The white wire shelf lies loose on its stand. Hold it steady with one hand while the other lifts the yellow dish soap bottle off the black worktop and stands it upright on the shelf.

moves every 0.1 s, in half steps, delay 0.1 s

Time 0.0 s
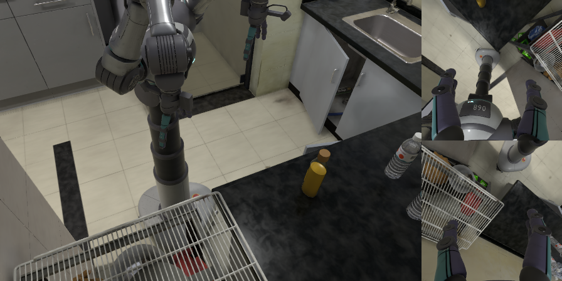C548 R480611365500600500543500590084t500450596i508549597m492549597e466560418 L523594415500600500456500410083t500550596i508451597m492451597e505574462

hold
R494498495t500504500i500496500m500496500 L503502502498500499500t500496500i500504500m500504500
R482498487t500507500i500493500m500493500e506502492 L509504504495502496500t500493500i500507500m500507500
R472498481500506500500t500510500i500490500m500490500e513506490 L518508506493504492500t500490500i500510500m500510500
R470498480500516500500t500511500i500490500m500490500e517508488 L528512509491504488500t500493502i500504501m500504501e525488537
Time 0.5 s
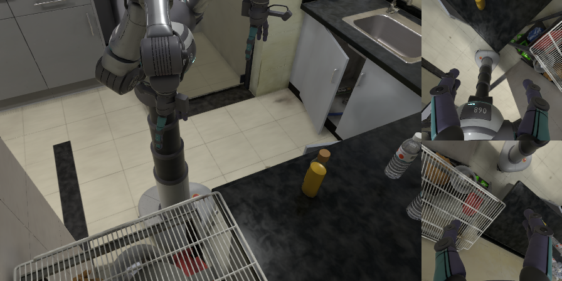C548 R477610363500600500544500590077t500455596i508544597m492544597e467560417 L525594416502600498455499411078t500545596i508456597m492456597e505572464

R472498481500528500500t500509500i500489500m500489500e512508487 L538516513487506485500t500479501i500516502m500516502e537490551
R473500482500534497500t500507500i500489500m500489500e507504485 L546522515482508481500t500502500i500501500m500501500
R472500484500538497500t500505500i500489500m500489500e502502484 L551526516480508480500t500503498i500501499m500501499
R475500483500538500500t500505500i500489500m500489500 L552528517480508480500t500499499i500502499m500502499
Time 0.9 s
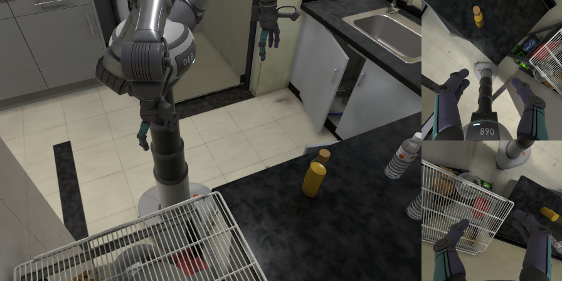C548 R471610359501600500562499578054t500466597i508531597m492531597e469562414 L534599418514598486450495413059t500535598i508465598m492465598e512570474

R477502485500538500500t500506500i500494500m500494500 L552530517480508477500t500475497i500519499m500519499
R478502486500538497500t500507500i500495500m500495500 L551532516480510477500t500500499i500499499m500499499
R478502489500538497500t500508500i500496500m500496500 L551534516480510477500t500508499i500493499m500493499
R478502489500538500500t500500499i500498499m500498499 L549538515480508477500
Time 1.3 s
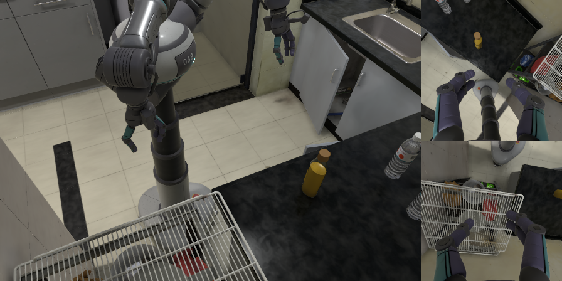C548 R466611355502600499582498557039t500473597i508523597m492523597e470562411 L545606421528591470443491418045t500527597i508471598m492471598e517569486

R481502488500538500500t500511497i500488497m500488497 L549540515479508479500
R481502488501538498500t500502500i500499500m500499500 L548540514480510480500
R481502488500538497500t500504500i500498500m500498500 L546542512481508478500
R481502488498538499500i500504501m500504501 L544544511480508477500
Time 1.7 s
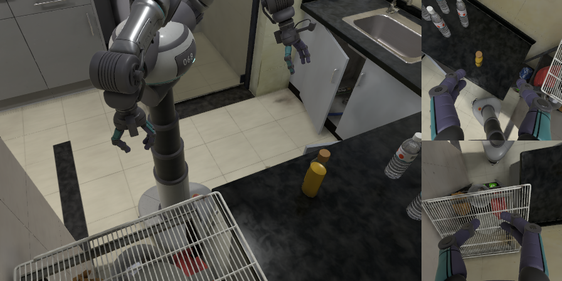C548 R462611353503600499595497531027t500479596i508517596m492517596e471563408 L556614424540580455436489424065t500538596i508462597m492462597e522572495

R480502490500538500500 L541546509478508476500
R480504490501538498500 L541548509480508477500
R481504488500538497500 L537550508481510478500e528534513
R481502488498538499500i500501500m500501500e498502486 L531552506480512480500e549568532
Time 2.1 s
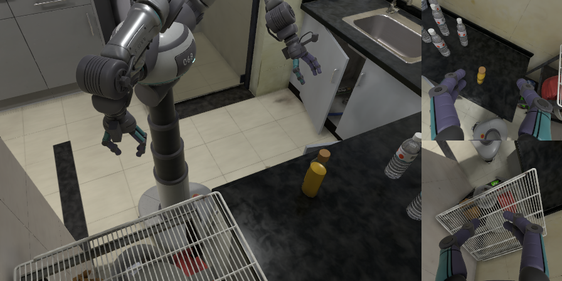C548 R458612350504600498600496502029t500479596i508519597m492519597e472565404 L565625426549564441430489430065t500538596i508462597m492462597e524574498

R482502491500536500500 L531554506480510480500
R482502491501538498500 L531554506480508477500
R481504488500538497500 L529556502478508476500
R481504488498538499500 L527558501478510476500
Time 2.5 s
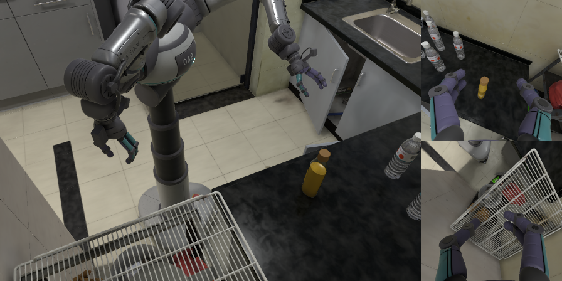C548 R454613348504600497596495474030t500479596i508520597m492520597e472566401 L572637427552547429423490437065t500538596i508462597m492462597e535592506

R480504490500538500500 L522560501480510477500
R480504490501538498500 L518562499481510475500
R478504489500538497500 L515562497480510477500
R480504487498538499500 L511558496481510478500
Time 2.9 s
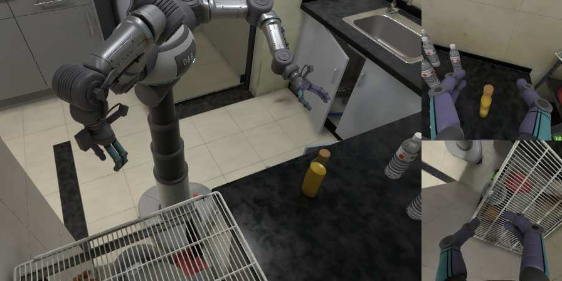C548 R449614345504600496585494447030t500479596i508520597m492520597e472567397 L577649426553525419417494444065t500538596i508462597m492462597e538617511

R480504487500538500500 L507552498485508481500
R478504489501538498500 L502544497487506485500
R477506487500538497500 L501534496488504489500
R474506485498538499500e490504480 L501524498492502491500
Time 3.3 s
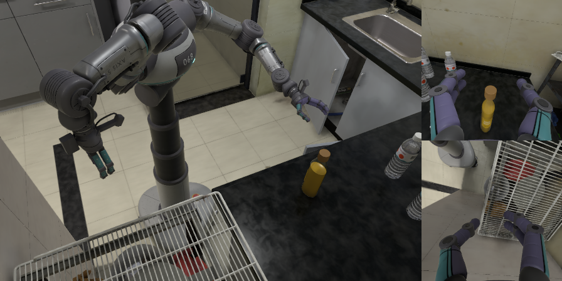C548 R445615342504600495566494425030t500479596i508520597m492520597e472569393 L578660425550509414414498449065t500538596i508462597m492462597e532641511

R475506486500534500500 L502516504
R478504489501530498500 L502506504500500497500
R482504491501522498500
R485504493500514500500
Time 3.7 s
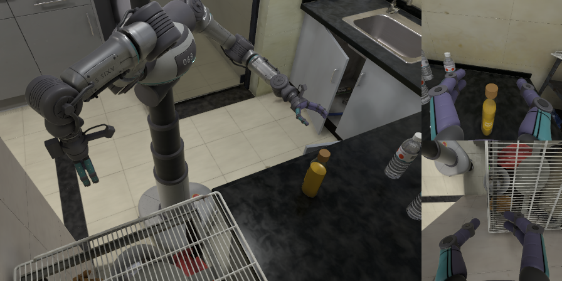C548 R440616340503600494545493411030t500479596i508520597m492520597e471571388 L578663426550506414414500450065t500538596i508462597m492462597e524653507

R491502496500510500500
hold
hold
hold
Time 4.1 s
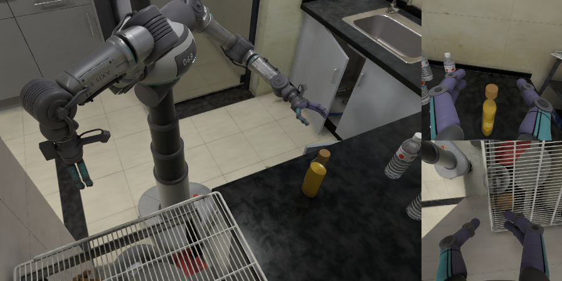C548 R438616339503600494540493409030t500479596i508520597m492520597e470572386 L579662426550505414414500450065t500538596i508462597m492462597e524653507

R500502500 L500502500
R500510500e500510503 L500510500e500512500
R500522500e499522502 L499522502e502522501
R500532500e500534503 L500534500e502534501
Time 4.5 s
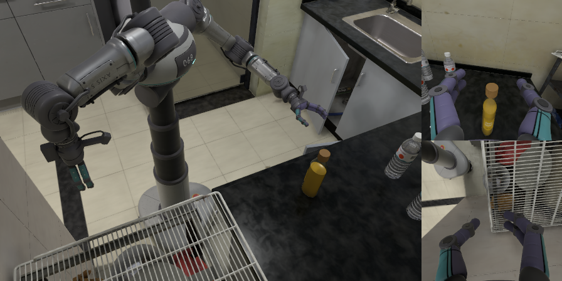C548 R438618339503600494540493409030t500479596i508520597m492520597e470572386 L578664426550505414414500450065t500538596i508462597m492462597e524654507

R499542502e502540501 L500544500e497546498
R499550502e503544500 L500552500e489556492
R500550500e503544500 L500550500e489554492
R500544500e500542500 L500542500e497546498
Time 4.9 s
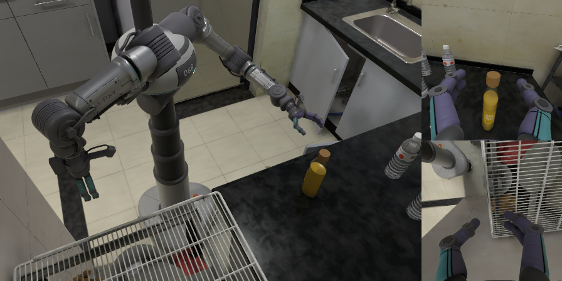C548 R438628339503600494540493409030t500479596i508520597m492520597e470581386 L578674426550505414414500450065t500538596i508462597m492462597e523664506

R500540500e500542500 L500540500e502540501
R500540500e502542501 L500540500e502540501
R500540500e502542501 L500540500e500542500
R499542502e500542500 L499542502e500542500
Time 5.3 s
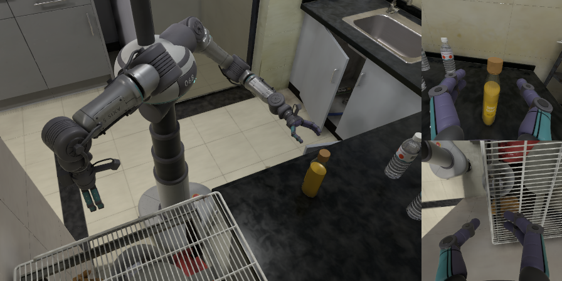C548 R438638339503600494540493409030t500479596i508520597m492520597e470590386 L579684426550505414414500450065t500538596i508462597m492462597e523674506

R499542502e500540500 L499542502e498542499
R500536500e499538502 L500538500e502538501
R500538500e500540500 L500538500e500540500
R500540500e502540501 L500538500e500540500
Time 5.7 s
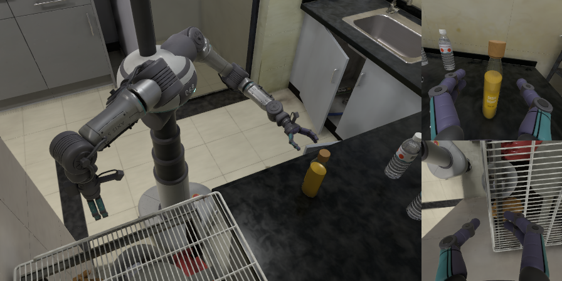C548 R438646339503600494540493409030t500479596i508520597m492520597e470599386 L578692426550505414414500450065t500538596i508462597m492462597e523683506

R500540500e500540500 L500540500e500540500
R500540500e500540500 L500540500e500540500
R500538500e500540500 L500538500e502538501
R498536499e499540502 L500536500e503536502
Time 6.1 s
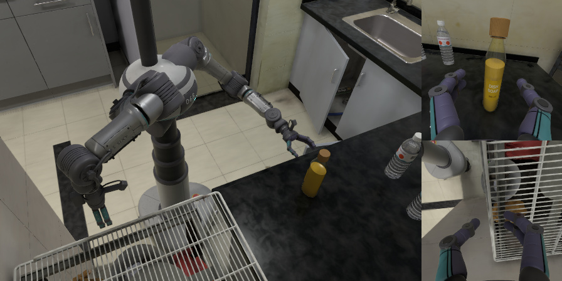C548 R438656339503600494540493409030t500479596i508520597m492520597e470608386 L578701426550505414414500450065t500538596i508462597m492462597e522692506

R497530500e498538503 L500530500e511528508
R499518502e499528504 L500520500e513516510
hold
R500502500 L499500502
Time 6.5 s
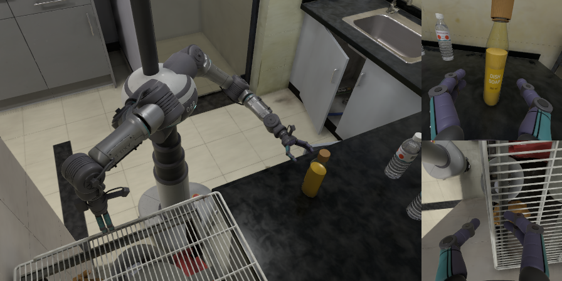C548 R438661339503600494540493409030t500479596i508520597m492520597e469616386 L579707426550505414414500450065t500538596i508462597m492462597e524698507

hold
hold
hold
R502512501t500503500i500497500m500497500 L504500491
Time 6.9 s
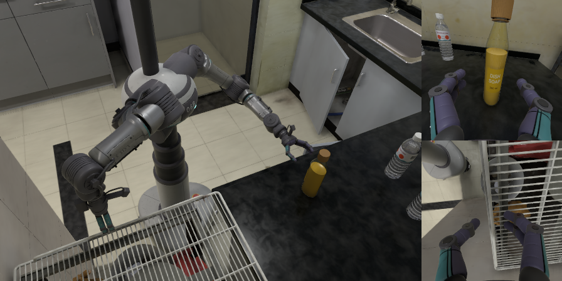C548 R438661339503600494540493409030t500479596i508520597m492520597e470616386 L578707426550505414414500450065t500538596i508462597m492462597e525698508

R502524501497500500500t500505500i500495500m500495500 L509502479
R503534500 L514502465
R503540500t500505500i500495500m500495500 L518504456
R500534500t500504500i500495500m500495500 L522504454
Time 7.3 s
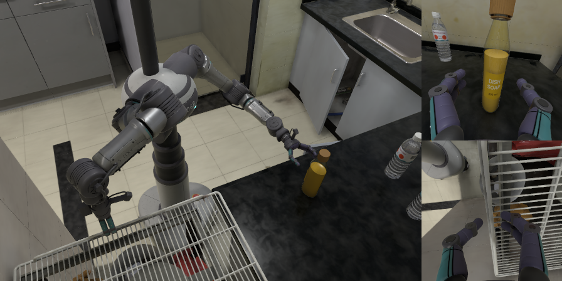C548 R439667339503600493540492409021t500484596i508516597m492516597e471617386 L581707420550505414414500450065t500538596i508462597m492462597e524699502

R500524500t500504500i500495500m500495500 L521504456e496492429
Rt500504500i500495500m500495500 L519504462e502484438
Rt500504500i500495500m500495500 L516502469e503482450
Rt500504500i500495500m500495500 L511500478e502484464
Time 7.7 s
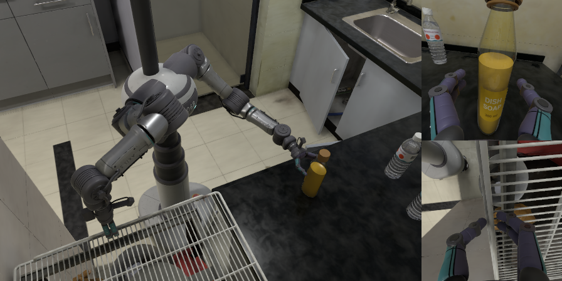C548 R439671339503600493540492409011t500488596i508511597m492511597e472619385 L586708411550505414413500450065t500538596i508462597m492462597e523698486

Rt500504500i500495500m500495500 L507500485e503486477
R499500502t500504500i500495500m500495500 Le503492490
Rt500505500i500495500m500495500
Rt500502499i500497499m500497499
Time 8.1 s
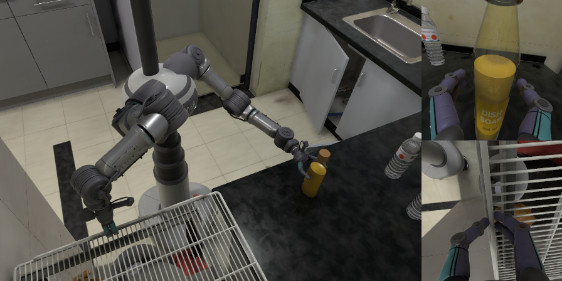C548 R439671339503600493540492409003t500492596i508507597m492507597e472619385 L587708408550505414414500450065t500538596i508462597m492462597e524695481

Rt500505497i500494497m500494497
Rt500509495i500491495m500491495 Lt500497500i500502500m500502500
Rt500510495m500491495 Lt500494500i500505500m500505500
Rt500510495i500491496m500491496
Lt500497500i500505500m500505500
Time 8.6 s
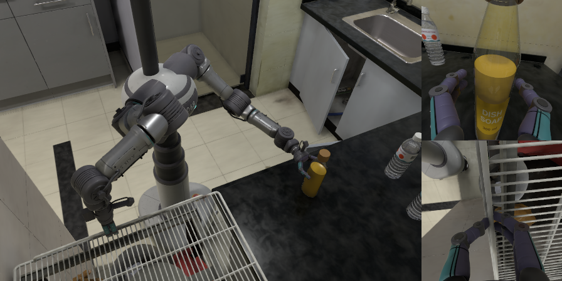C548 R439671339503600493540492409001t500493596i508505597m492505597e472619385 L587708409550505414414500450059t500535596i508465597m492465597e524695481

Li500505500m500505500
R500498500 Li500505500m500505500
Lt500499500i500505500m500505500
Lt500497500i500505500m500505500
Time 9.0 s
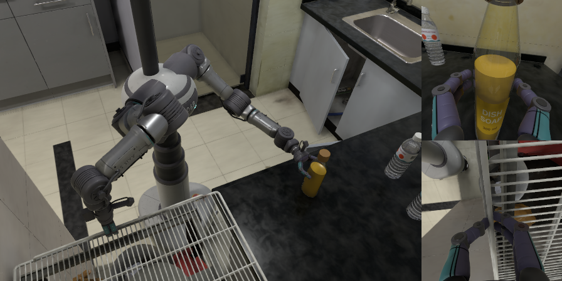C548 R439671339503600493540492409000t500493596i508505597m492505597e472619385 L587708409550505414414500450052t500533596i508470597m492470597e524695481

Lt500496500i500505500m500505500
Lt500496500i500505500m500505500
Lt500497500i500505500m500505500
Lt500501500i500505500m500501500
Lt500493499i500505499m500505499
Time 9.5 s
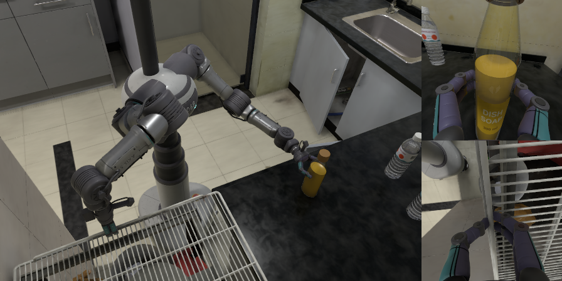C548 R439671339503600493540492409000t500493596i508505597m492505597e472619385 L587708409550505414414500450044t500530596i508475597m492475597e524695481

Lt500484497i500510498m500511498
L500498500t500476494i500515496m500516496
L502492501
L502482501t500477494i500518495m500518495
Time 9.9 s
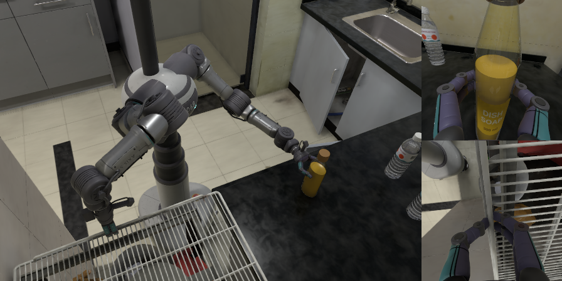C548 R439671339503600493540492409000t500493596i508505597m492505597e472619385 L587708409550505414414500450040t500528596i508477597m492476596e524695481

L500462500t500478494m500519495
L500444500
L500430500498500499500
L500422500
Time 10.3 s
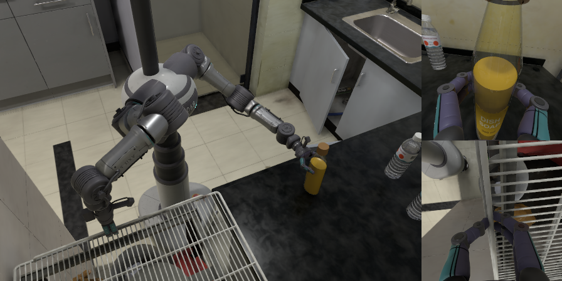C548 R439671339503600493540492409000t500493596i508505597m492505597e472619385 L587701408550505414414500450037t500526596i508478596m492477596e528692486

L499428502
L500442503
L499460502
L499476502
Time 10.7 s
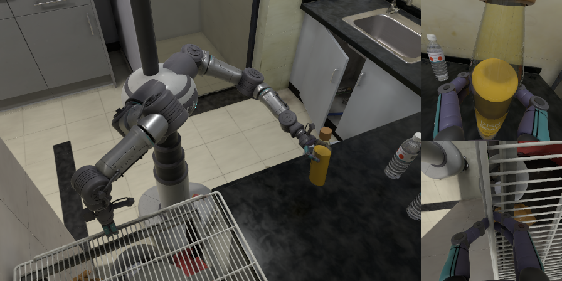C548 R439671339503600493540492409000t500493596i508505597m492505597e472619385 L587686409550505414414500450036t500526595i508479596m492478596e536677492

hold
hold
hold
hold
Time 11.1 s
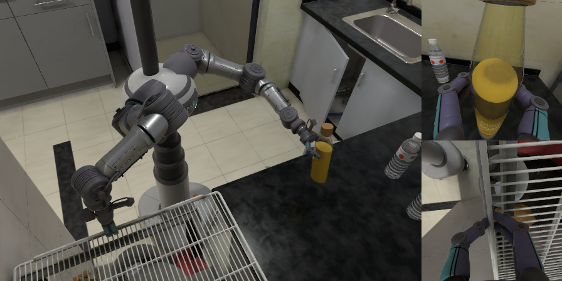C548 R439671339503600493540492409000t500493596i508505597m492505597e472619385 L587683409550505414414500450036t500526595i508479596m492478596e537674493

hold
L498496499
hold
hold
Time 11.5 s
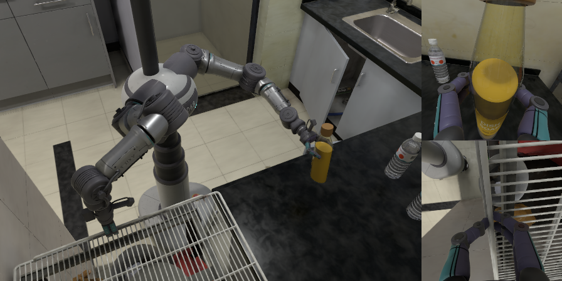C548 R439671339503600493540492409000t500493596i508505597m492505597e472619385 L587683409550505414413500450036t500526595i508479596m492478596e537674493

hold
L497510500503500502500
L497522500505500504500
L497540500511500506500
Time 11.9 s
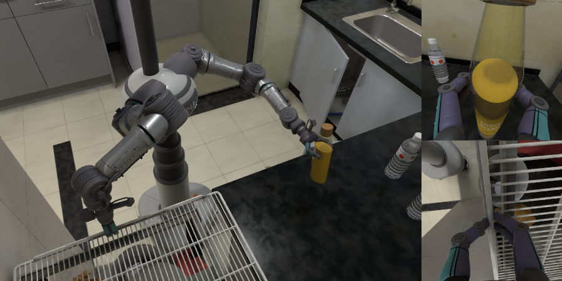C548 R439671339503600493540492409000t500493596i508505597m492505597e472619385 L587684408550506414413500450036t500526595i508479596m492478596e537674493

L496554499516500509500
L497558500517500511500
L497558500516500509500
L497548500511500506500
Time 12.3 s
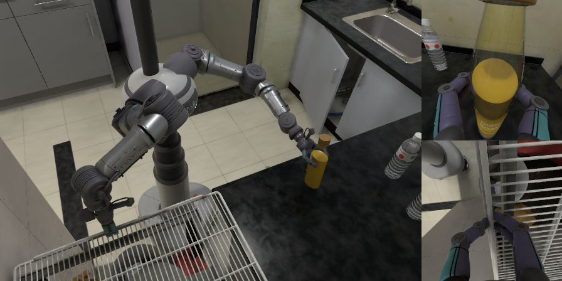C548 R439671339503600493540492409000t500493596i508505597m492505597e472619385 L586695408549518415413500450036t500526595i508479596m492478596e537674491

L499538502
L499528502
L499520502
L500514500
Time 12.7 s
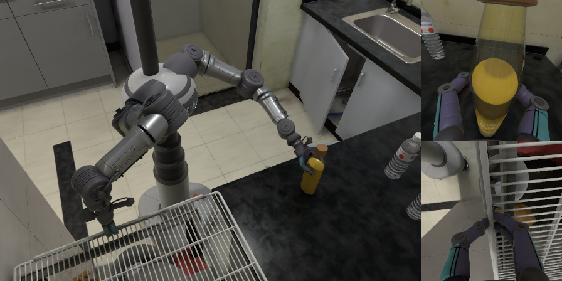C548 R439671339503600493540492409000t500493596i508505597m492505597e472619385 L586705408549523416413500450036t500526595i508479596m492478596e535679489

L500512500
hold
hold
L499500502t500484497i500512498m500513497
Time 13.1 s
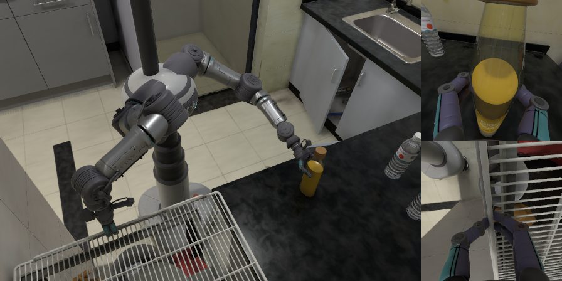C548 R439671339503600493540492409000t500493596i508505597m492505597e472619385 L586707408549523416413500450036t500526595i508479596m492478596e534682488

Lt500495499i500504499m500504499
Lt500501500i500499500m500499500
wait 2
Lt500501500i500499500m500499500
Lt500502500i500497500m500497500
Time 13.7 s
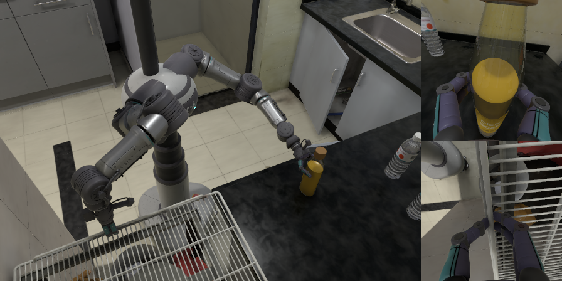C548 R439671339503600493540492409000t500493596i508505597m492505597e472619385 L586707408549523416413500450041t500528596i508477596m492476597e534682488

Lt500506500i500491500m500492500
Lt500509500i500489500m500489500
Lt500510500i500489500m500489500
Lt500505500
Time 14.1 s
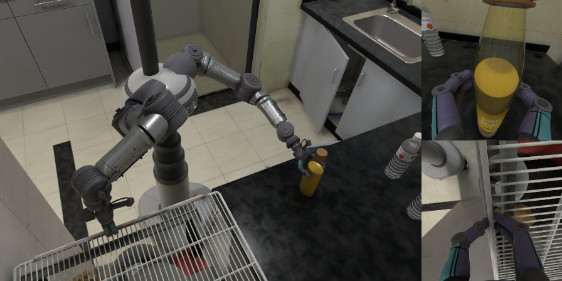C548 R439671339503600493540492409000t500493596i508505597m492505597e472619385 L586707408549523416413500450056t500535596i508468596m492468597e534682488

hold
hold
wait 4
L500500500498500499500
L497500500494502498500
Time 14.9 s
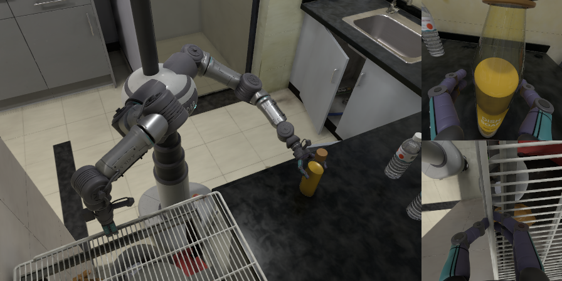C548 R439671339503600493540492409000t500493596i508505597m492505597e472619385 L586707408549523416413500450064t500538596i508463596m492463597e534682488

L497502500489502494500
L498504503486502492500
L498504503486502492500
L499502504488502493500
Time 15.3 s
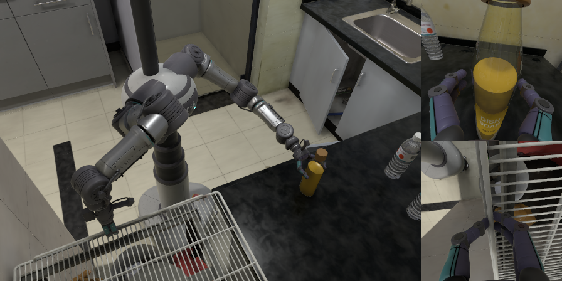C548 R439671339503600493540492409000t500493596i508505597m492505597e472619385 L585708408548515414413500451064t500538596i508463596m492463597e529690487

L499502504489502494500
L499502504492500497500
L499500502
hold
